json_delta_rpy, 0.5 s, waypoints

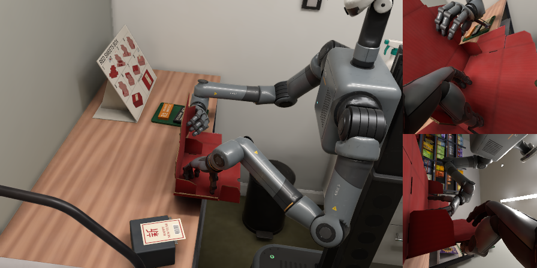R 553 -43 115, 44 87 -22, -65 48 59, 48, tips 15 15 123, 27 80 125, 6 80 124, -16 80 121. L 475 103 18, 3 -1 -100, -73 68 -3, 78, tips 17 2 123, 28 -92 125, 6 -94 124, -17 -95 121. Base. Camera 389 1146 931, 8 -82 -56, -99 -14 6

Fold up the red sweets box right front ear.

{"right": {"position": {"x": 26.5, "y": 0.7, "z": -7.0}, "rotation": {"roll": -1.5, "pitch": 4.6, "yaw": -1.2}, "grip": 0.47, "thumb": {"thumb_x": 1.2, "thumb_y": 2.9, "thumb_z": 1.2}, "index": {"index_x": -0.1, "index_y": 0.3, "index_z": -0.1}, "ring": {"ring_x": -0.3, "ring_y": 0.1, "ring_z": 0.0}}, "left": {"position": {"x": -1.9, "y": 1.7, "z": -16.9}, "rotation": {"roll": 1.1, "pitch": 2.3, "yaw": 0.0}, "grip": 0.82, "thumb": {"thumb_x": 0.0, "thumb_y": -0.8, "thumb_z": 0.1}, "index": {"index_x": 0.0, "index_y": -0.3, "index_z": -0.1}, "middle": {"middle_x": 0.0, "middle_y": -0.4, "middle_z": 1.2}, "ring": {"ring_x": 0.2, "ring_y": 0.6, "ring_z": -0.1}}}
